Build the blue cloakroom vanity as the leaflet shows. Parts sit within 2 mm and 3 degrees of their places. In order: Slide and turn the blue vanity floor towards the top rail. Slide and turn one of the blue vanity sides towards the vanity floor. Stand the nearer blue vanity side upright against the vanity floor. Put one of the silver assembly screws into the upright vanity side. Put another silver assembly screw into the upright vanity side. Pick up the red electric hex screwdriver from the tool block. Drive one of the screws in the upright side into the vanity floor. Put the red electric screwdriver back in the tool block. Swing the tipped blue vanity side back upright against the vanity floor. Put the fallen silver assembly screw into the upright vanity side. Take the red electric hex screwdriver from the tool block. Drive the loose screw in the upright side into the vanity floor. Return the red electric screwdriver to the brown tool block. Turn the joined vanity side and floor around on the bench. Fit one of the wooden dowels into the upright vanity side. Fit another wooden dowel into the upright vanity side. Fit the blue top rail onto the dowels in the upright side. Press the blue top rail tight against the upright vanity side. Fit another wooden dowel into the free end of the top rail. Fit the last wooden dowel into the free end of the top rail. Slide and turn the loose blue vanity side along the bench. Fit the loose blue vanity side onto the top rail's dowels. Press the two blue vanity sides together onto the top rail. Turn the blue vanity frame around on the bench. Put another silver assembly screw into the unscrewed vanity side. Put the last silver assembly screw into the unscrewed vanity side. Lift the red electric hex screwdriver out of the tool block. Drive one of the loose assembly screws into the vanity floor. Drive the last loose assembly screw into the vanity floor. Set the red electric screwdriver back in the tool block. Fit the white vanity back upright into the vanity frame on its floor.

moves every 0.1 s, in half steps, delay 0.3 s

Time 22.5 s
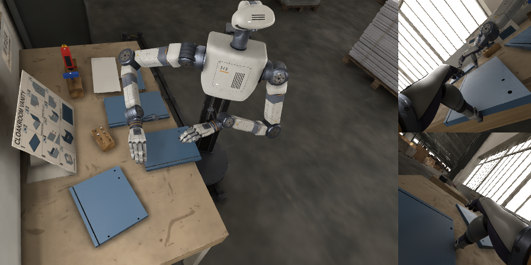C550 R475744409516577438522436427096t515490624i521606624m504606625r487607622l472604602e447709535 L527743443445578470569563536096t524519621i521394624m504394625r487393622l472396602e648747479

R506502506t519498499 Lt499475506
L492498498t497475506
Lt496474506
R500502504 L499498498t495473506
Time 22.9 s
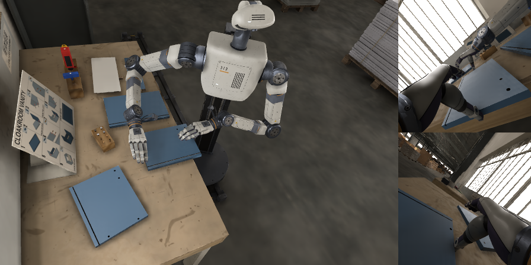C550 R475744409518576438523435427096t514488623i521606624m504606625r487607622l472604602e449712536 L527744445444578472570562536096t524517621i521394624m504394625r487393622l472396602e649747479

R493502500t520498499 L504498500t493472506
R488502496 L510498501t494472506
R488500496 L514494503t496475504
R489472498t513499499 L508466502t498479503
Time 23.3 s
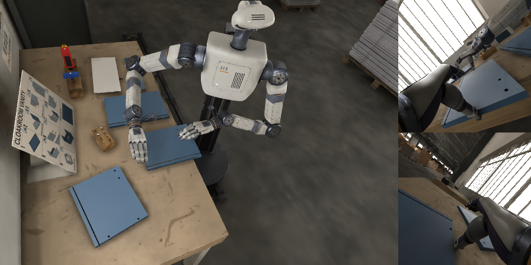C550 R475744408518576438523435427096t517488623i521606624m504606625r487607622l472604602e450713536 L528744445444578471569563536096t518512623i521394624m504394625r487393622l472396602e650747480

R494436502t511499499 L501430502t499484502
R501436502t509500499e438394487 L497434499t500491501
R503468501t492501501e465436489 L498470501t501515498
R502494499t487501501e490480495 Lt501521496
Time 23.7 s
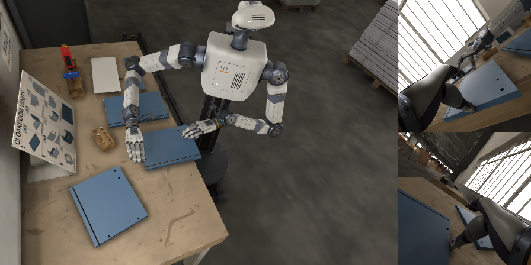C550 R472738408519576438522436427096t530486622i521606624m504606625r487607622l472604602e446707535 L530737446443577471568564535082t514491627i521394624m504394625r487393622l472396602e650746479

Rt485501501e497496499 L500498500t501518496
Re499498498
Re500500500 L500500500
Re500500500
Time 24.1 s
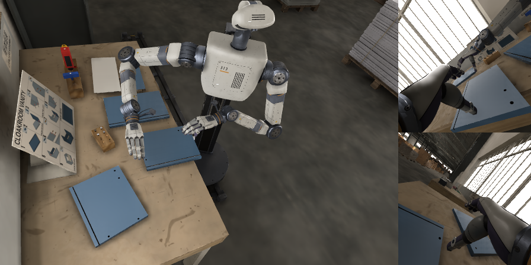C550 R473734408519577439521436426096t520487623i521606624m504606625r487607622l472604602e441698533 L530733446443577471568564535096t515509624i521394624m504394625r487393622l472396602e649746477

Re500502500
Re500500500
R500498500 L500498500
R500490500e500490500 L500490500e500488500
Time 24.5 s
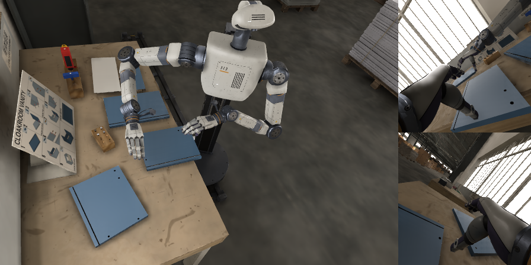C550 R473734408519577438521436426096t515488623i521606624m504606625r487607622l472604602e441699533 L530734446443577471568564535096t515512623i521394624m504394625r487393622l472396602e649746477

R500478500e500478500 L500478500e500476500
R500464500e500464500 L500462500e500462500
R500452500e496448498 L500452500e499456498
R500442500e491430496 L500442500e495454496
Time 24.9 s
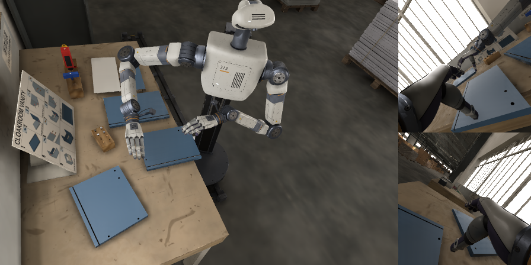C550 R473732408519577438521436426096t515488623i521606624m504606625r487607622l472604602e441696533 L530731446443577471568564535096t515512623i521394624m504394625r487393622l472396602e649744477

R500446500e493438497 L500446500e496454498
R501454502e500452500 L500454500e499454498
R501458502e503460501 L500458500e500456500
R500456500e500456500 L500458500e500456500
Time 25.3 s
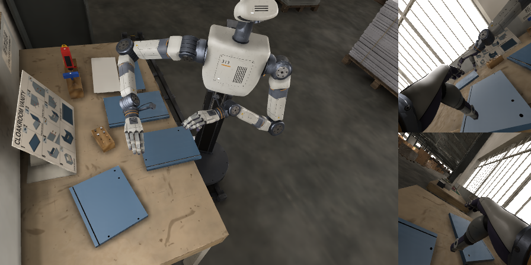C550 R472721408518577438521436426096t515488623i521606624m504606625r487607622l472604602e440684533 L530721446443577471568564535096t515512623i521394624m504394625r487393622l472396602e648735476

R500456500e500456500 L500456500e500456500
R500456500e500458500 L500456500e500456500
R502456499e500456500 L500456500e500456500
R502454499e499454498 L500454500e500456500
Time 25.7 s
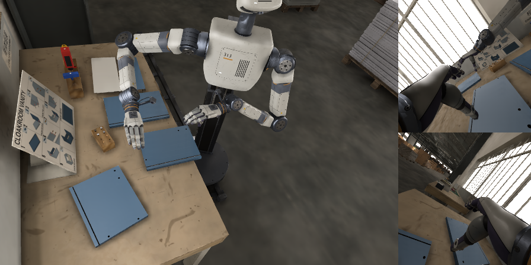C550 R472712408519577439521436426096t515488623i521606624m504606625r487607622l472604602e440675533 L530712446443577471568564535096t515512623i521394624m504394625r487393622l472396602e648726476

R500458500e500458500 L500458500e500456500
R500458500e501460502 L500458500e500458500
R500460500e503462501 L500460500e501458502
R500468500e509476504 L500468500e504458507
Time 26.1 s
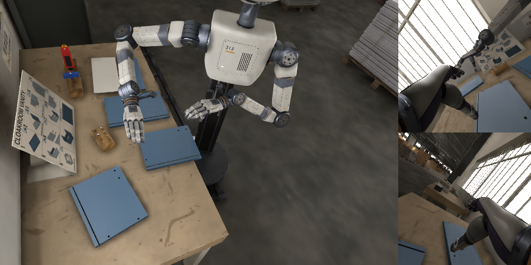C550 R473703408519577438521436426096t515488623i521606624m504606625r487607622l472604602e440666533 L530703446443577471568564535096t515512623i521394624m504394625r487393622l472396602e648717476

R500482500e510490505 L500482500e504468507
hold
hold
hold
